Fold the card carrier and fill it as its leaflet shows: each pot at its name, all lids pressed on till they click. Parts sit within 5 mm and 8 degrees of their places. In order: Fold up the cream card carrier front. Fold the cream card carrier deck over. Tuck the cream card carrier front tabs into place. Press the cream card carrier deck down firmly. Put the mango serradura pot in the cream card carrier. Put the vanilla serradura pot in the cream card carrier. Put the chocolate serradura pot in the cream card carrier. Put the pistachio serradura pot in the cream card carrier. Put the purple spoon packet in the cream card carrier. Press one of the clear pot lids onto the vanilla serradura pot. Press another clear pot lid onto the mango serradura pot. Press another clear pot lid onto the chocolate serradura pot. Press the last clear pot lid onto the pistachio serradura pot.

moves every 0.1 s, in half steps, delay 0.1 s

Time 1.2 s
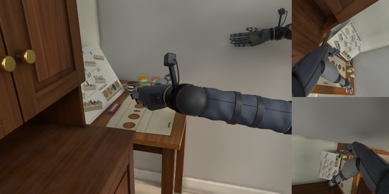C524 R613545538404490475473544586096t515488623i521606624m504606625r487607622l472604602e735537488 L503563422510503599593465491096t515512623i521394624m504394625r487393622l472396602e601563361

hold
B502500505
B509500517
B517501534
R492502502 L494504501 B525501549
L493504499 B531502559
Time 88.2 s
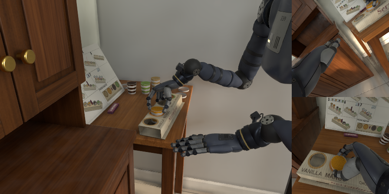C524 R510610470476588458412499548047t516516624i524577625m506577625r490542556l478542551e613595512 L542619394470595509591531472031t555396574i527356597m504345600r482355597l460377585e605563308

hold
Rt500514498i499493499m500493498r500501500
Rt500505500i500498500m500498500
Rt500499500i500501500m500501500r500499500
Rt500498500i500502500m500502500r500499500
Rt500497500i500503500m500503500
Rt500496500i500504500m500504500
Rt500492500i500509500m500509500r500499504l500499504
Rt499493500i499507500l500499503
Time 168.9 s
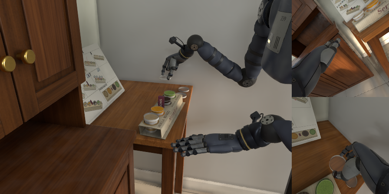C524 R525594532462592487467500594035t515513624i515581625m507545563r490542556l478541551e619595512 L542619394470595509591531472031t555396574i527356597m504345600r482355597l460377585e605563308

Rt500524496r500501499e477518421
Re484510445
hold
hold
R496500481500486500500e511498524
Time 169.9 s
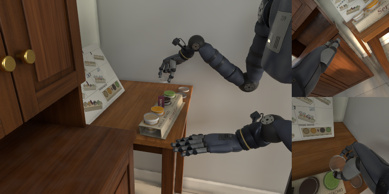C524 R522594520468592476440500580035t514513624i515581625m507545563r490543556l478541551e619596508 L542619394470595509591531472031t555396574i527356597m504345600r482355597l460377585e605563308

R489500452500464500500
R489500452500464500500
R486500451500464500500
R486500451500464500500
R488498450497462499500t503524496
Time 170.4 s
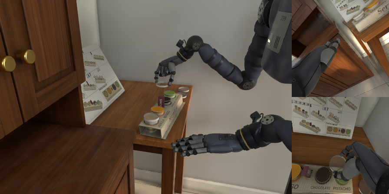C524 R518595506478592468417499555035t514513624i515581625m507545563r490543556l478541551e617595512 L542619394470595509591531472031t555396574i527356597m504345600r482355597l460377585e605563308

R488498450497462499500
R486500451500464500500
R486500451500466500500
R488500450498464501500
R488500450498464501500
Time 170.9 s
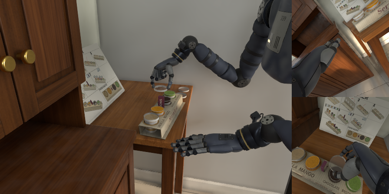C524 R515595492491592461403500524035t515513624i515581625m507545563r490543556l478541551e611593516 L542619394470595509591531472031t555396574i527356597m504345600r482355597l460377585e605563308

R486500451500464500500
R488500450500464500500
R488502455500464500500
R489504459498464501500
R491508465498466501500
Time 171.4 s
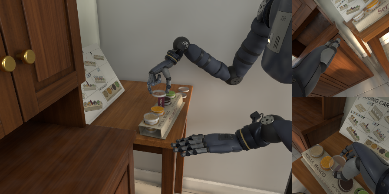C524 R512595479504592461401500490035t515513624i515581625m507545563r490543556l478541551e602590517 L542619394470595509591531472031t555396574i527356597m504345600r482355597l460377585e605563308

R492512467500468500500
R491520470500478500500
R492526471500488500500
R497534478
R498536487
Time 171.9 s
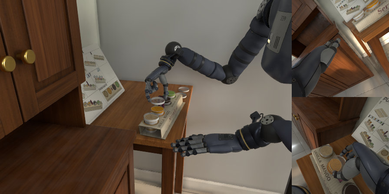C524 R510601472511592462404500472035t515513624i515581625m507545563r490543556l478541551e598590516 L542619394470595509591531472031t555396574i527356597m504345600r482355597l460377585e605563308

R499526496
hold
hold
hold
R501502497
R501504497
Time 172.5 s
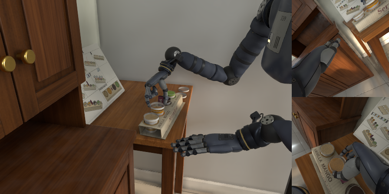C524 R510605471511592462404500473035t515513624i515581625m507545563r490543556l478541551e599591515 L542619394470595509591531472031t555396574i527356597m504345600r482355597l460377585e605563308

hold
hold
hold
R498504501
R498508501
R500510500
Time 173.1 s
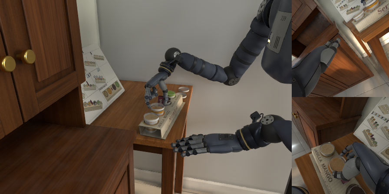C524 R510606471511592462404500473035t515513624i515581625m507545563r490543556l478541551e600591515 L542619394470595509591531472031t555396574i527356597m504345600r482355597l460377585e605563308

R500510500
hold
hold
R502498499t499524496
R502490499
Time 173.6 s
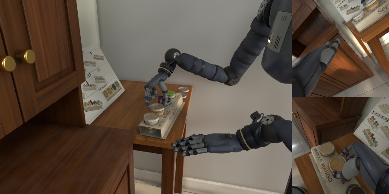C524 R510606471511592462404500473035t516513624i515581625m507545563r490543556l478541551e600591515 L542619394470595509591531472031t555396574i527356597m504345600r482355597l460377585e605563308

R502490499
hold
R500498500
hold
hold
hold
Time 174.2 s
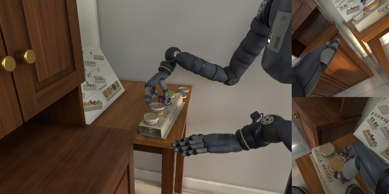C524 R510605471511592462404500473035t514513624i515581625m507545563r490543556l478541551e599591515 L542619394470595509591531472031t555396574i527356597m504345600r482355597l460377585e605563308

R500504500
R500510500
R500512500t503524496
R500510500
R500510500
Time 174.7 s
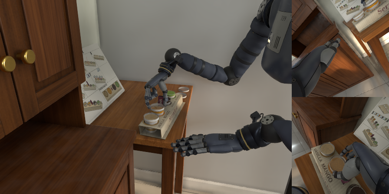C524 R510606471511592462404500473035t515513624i515581625m507545563r490543556l478541551e600591515 L542619394470595509591531472031t555396574i527356597m504345600r482355597l460377585e605563308

hold
hold
R500498500
R500490500
R500490500
Rt500524496
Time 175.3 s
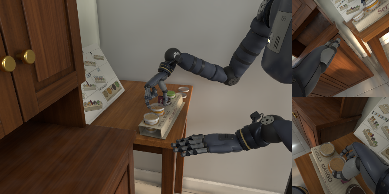C524 R510605471511592462404500473035t516513624i515581625m507545563r490543556l478541551e599591515 L542619394470595509591531472031t555396574i527356597m504345600r482355597l460377585e605563308

hold
hold
R502502499
R501504497
hold
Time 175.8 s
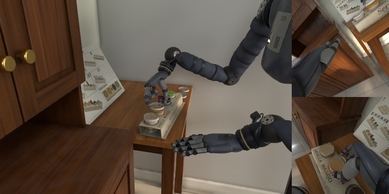C524 R510605471511592462404500473035t515513624i515581625m507545563r490543556l478541551e599591515 L542619394470595509591531472031t555396574i527356597m504345600r482355597l460377585e605563308

hold
hold
R501504502
R501508502
R501510502
R501510502
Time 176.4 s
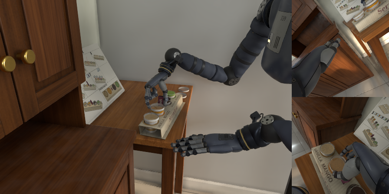C524 R510606471511592462404500473035t515513624i515581625m507545563r490543556l478541551e600591515 L542619394470595509591531472031t555396574i527356597m504345600r482355597l460377585e605563308

hold
hold
hold
R502498499
R502490499
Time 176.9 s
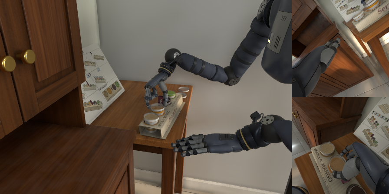C524 R510606471511592462404500473035t515513624i515581625m507545563r490543556l478541551e600591515 L542619394470595509591531472031t555396574i527356597m504345600r482355597l460377585e605563308

R500490500
R500494500
hold
hold
R499506498
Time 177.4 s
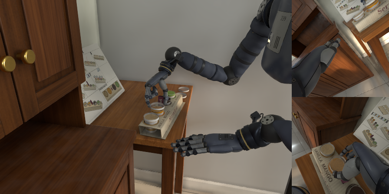C524 R510605471511592462404500473035t515513624i515581625m507545563r490543556l478541551e599591515 L542619394470595509591531472031t555396574i527356597m504345600r482355597l460377585e605563308

R497510499
R500512500
R500510500
hold
hold
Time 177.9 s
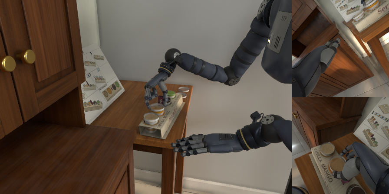C524 R510606471511592462404500473035t515513624i515581625m507545563r490543556l478541551e600591515 L542619394470595509591531472031t555396574i527356597m504345600r482355597l460377585e605563308

hold
R500498500
R503490501
R500490500
R500494500
hold
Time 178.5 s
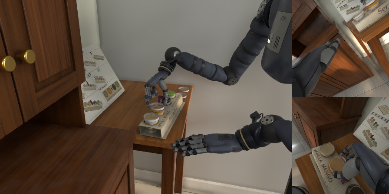C524 R510605471511592462404500473035t515513624i515581625m507545563r490543556l478541551e599590515 L542619394470595509591531472031t555396574i527356597m504345600r482355597l460377585e605563308

hold
R500506500
R500512500
R500512500
R500510500
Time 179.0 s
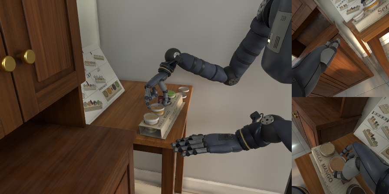C524 R510606470511592462404500473035t515513624i515581625m507545563r490543556l478541551e600591515 L542619394470595509591531472031t555396574i527356597m504345600r482355597l460377585e605563308

hold
hold
R500498500
R502490499
R500490500
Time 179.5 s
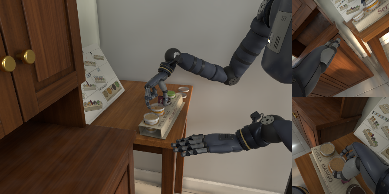C524 R510605470511592462404500473035t515513624i515581625m507545563r490543556l478541551e599591515 L542619394470595509591531472031t555396574i527356597m504345600r482355597l460377585e605563308

hold
hold
hold
R503500501
hold
R503500501
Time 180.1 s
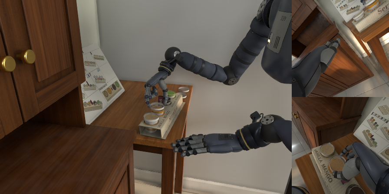C524 R510605471511592462404500473035t515513624i515581625m507545563r490543556l478541551e599590515 L542619394470595509591531472031t555396574i527356597m504345600r482355597l460377585e605563308

hold
hold
hold
R499504498
R499508498
R500510500
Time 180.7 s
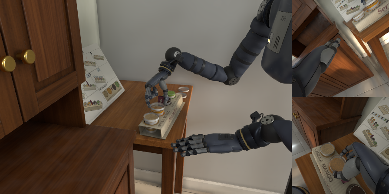C524 R510606470511592462404500473035t515513624i515581625m507545563r490543556l478541551e600591515 L542619394470595509591531472031t555396574i527356597m504345600r482355597l460377585e605563308

R500510500
hold
hold
hold
R500508500
R500516500
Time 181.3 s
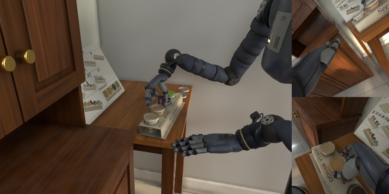C524 R510607470511592462404500473035t515513624i515581625m507545563r490543556l478541551e600591515 L542619394470595509591531472031t555396574i527356597m504345600r482355597l460377585e605563308

R500520500
R503526501
hold
hold
hold
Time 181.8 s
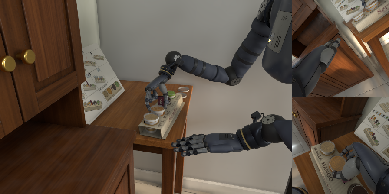C524 R510609471510592462404499473036t516512624i515581625m507545563r490543556l478541551e601591515 L542619394470595509591531472031t555396574i527356597m504345600r482355597l460377585e605563308

hold
R502510499
R502500499
R502492499t498524496i503476496e498502494
R502486499
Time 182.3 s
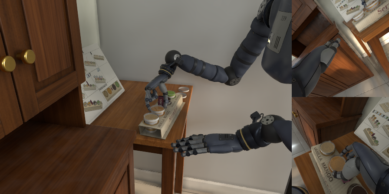C524 R510608471511592462404500473035t514513624i515581625m507545563r490543556l478541551e600591515 L542619394470595509591531472031t555396574i527356597m504345600r482355597l460377585e605563308

R502486499
Rt503524496
R500498500
hold
hold
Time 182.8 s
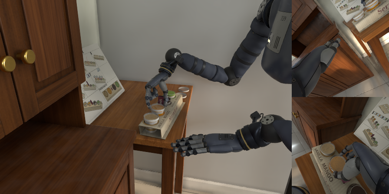C524 R510606470511592462404500473035t513513624i516581626m507545563r490543556l478541551e600591514 L542619394470595509591531472031t555396574i527356597m504345600r482355597l460377585e605563308

hold
R500506500
R500512500t504524496
R502510499
hold
hold
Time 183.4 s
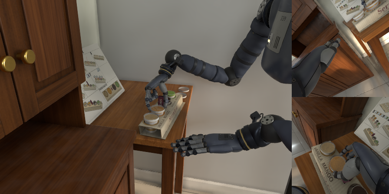C524 R510608470511592462404500473035t514513624i516581626m507545563r490543556l478541551e601591514 L542619394470595509591531472031t555396574i527356597m504345600r482355597l460377585e605563308

hold
hold
R502502499
hold
Rt504524496i501476496
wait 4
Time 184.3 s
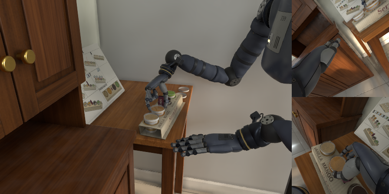C524 R510608470511592462404500473035t515513624i514581625m507545563r490543556l478541551e601591514 L542619394470595509591531472031t555396574i527356597m504345600r482355597l460377585e605563308

Rt502516498i502484498
Rt500504500i500496500
Rt500499500i500501500
Rt500498500i500502500
Rt500497500i500503500
Rt500494500i500505500m500500501r500500501l500500501
Rt500492500i501508500m500499505r500500503l500500503
Rt500494500i501505500m500498507r500499504l500499503
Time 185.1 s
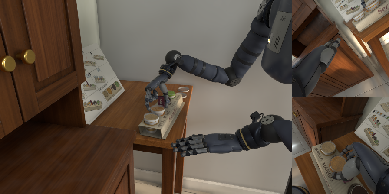C524 R511608470511592462404500473045t515506624i514588625m507544564r490543557l478541552e601591514 L542619394470595509591531472031t555396574i527356597m504345600r482355597l460377585e605563308

Rm500498508r500498507l501498505
Rm500500506r500499504l500499503
Rm500501504r500501503l500500503
Rm500501503r500500502l500500502
R500494500r500500502
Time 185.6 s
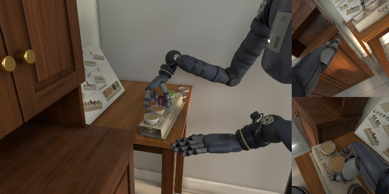C524 R511608470511592462404500473049t515503624i515590625m507543573r490542563l478540557e601591514 L542619394470595509591531472031t555396574i527356597m504345600r482355597l460377585e605563308

R500474500
R503460508500502500500r500499501l501500501
R514466527500508500500r500499501
R525480546500518500500
R530490554500528500500r500500501l500499501
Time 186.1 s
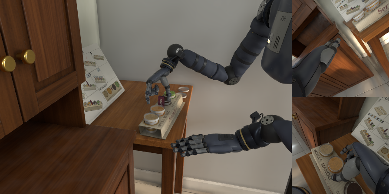C524 R513601475508592461402500479049t515503624i515590625m507544574r490540565l479540559e603591517 L542619394470595509591531472031t555396574i527356597m504345600r482355597l460377585e605563308

R534496557500534500500
R535500561500536500500
R535502565500536500500
R537500567499536498500
R538500569502536499500e560504495
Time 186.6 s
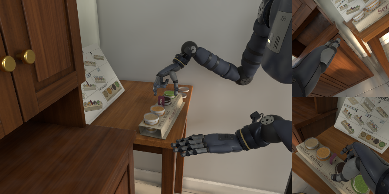C524 R522600492495592460401500513049t515503624i515590625m507544574r490540566l479539560e620592520 L542619394470595509591531472031t555396574i527356597m504345600r482355597l460377585e605563308

R538502569502536499500
R539502568500536500500
R539500568500536500500
R537500567502536499500
R537500567502538499500
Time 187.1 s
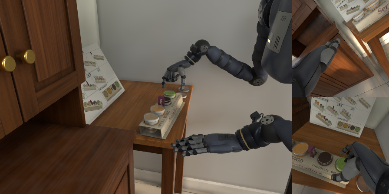C524 R532600511482592465411500545049t515503624i515590625m507544574r490540566l479539560e635593517 L542619394470595509591531472031t555396574i527356597m504345600r482355597l460377585e605563308

R537502567502538499500
R537502567502536499500
R537502564500536500500
R534506559500536500500
R529516553502534499500
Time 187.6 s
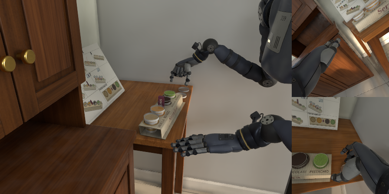C524 R542601529471592473432500573049t515503624i515590625m507544574r490540566l479539560e644593511 L542619394470595509591531472031t555396574i527356597m504345600r482355597l460377585e605563308

R526532548502528499500
R522544538500520500500
R514548524
R506542513
R502526503502500499500
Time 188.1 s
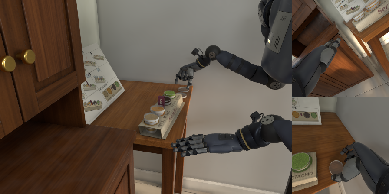C524 R547611538467592478443500582049t515503624i515590625m507544574r490540566l479539560e650593505 L542619394470595509591531472031t555396574i527356597m504345600r482355597l460377585e605563308

hold
hold
hold
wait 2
R498498501
R497498502
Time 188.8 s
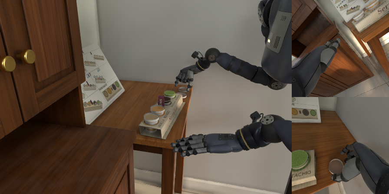C524 R547612538468592478443500582049t515503624i515590625m507544574r490540566l479539560e650593504 L542619394470595509591531472031t555396574i527356597m504345600r482355597l460377585e605563308

hold
hold
R500520500
R501540502
R501546502
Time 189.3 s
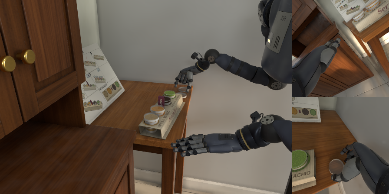C524 R546617538468592478443500582049t515503624i515590625m507544574r490540566l479539560e650593503 L542619394470595509591531472031t555396574i527356597m504345600r482355597l460377585e605563308

R500542500
R502526499
R502510499
hold
hold
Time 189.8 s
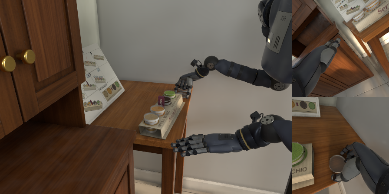C524 R547622538468592478443500582049t515503624i515590625m507544574r490540566l479539560e651593501 L542619394470595509591531472031t555396574i527356597m504345600r482355597l460377585e605563308

Rt500504500i500496500
Rt500505500i500495500
hold
Rt500504500i500495500
Rt500504500i500495500
Rt500504500i500495500
Rt500504500i500495500
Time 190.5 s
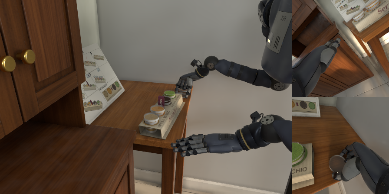C524 R547622538468592478443500582038t515510624i515581625m507544574r490540566l479539560e651593501 L542619394470595509591531472031t555396574i527356597m504345600r482355597l460377585e605563308

Rt500502500i500497500
Rt500511499i501488499m500500498r500500498l500501498
Rt501520498i502480497m500500497r500500497l501500497
Rt501523497i502477496m500500497l501501497
Rt502525496i503476495m500500497r500500497l501501497
Ri503476495m500500497r500500497
Rm500500497l500500498
R500498500m500500497r500500497l500500498
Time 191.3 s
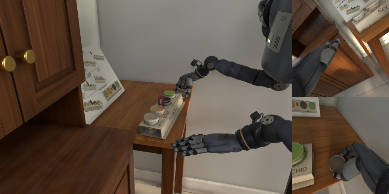C524 R547622538468592478443500582035t515512624i515579625m507544569r490540561l479540555e651593501 L542619394470595509591531472031t555396574i527356597m504345600r482355597l460377585e605563308

R500488500
R500476500m500500497r500501497l500501498
R500470500
R500472500m500500497r500501498l500501498
R500484500
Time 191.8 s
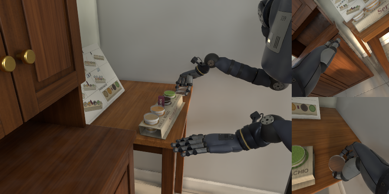C524 R547617538468592478443500582035t515512624i515579625m507544565r490541558l479541553e650593503 L542619394470595509591531472031t555396574i527356597m504345600r482355597l460377585e605563308

hold
Rm500501498r499501499
hold
R499498498
R494484492
R488470482500496500500
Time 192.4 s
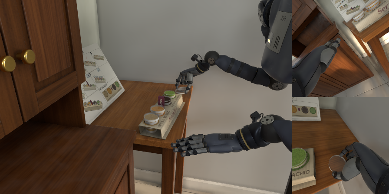C524 R546615537468592478443500582036t515512624i515579625m507545562r490542556l478541551e650593503 L542619394470595509591531472031t555396574i527356597m504345600r482355597l460377585e605563308

R479458466500492500500
R469454448500488500500
R459462434500484500500
R453476425499478498500
R450490420499478498500
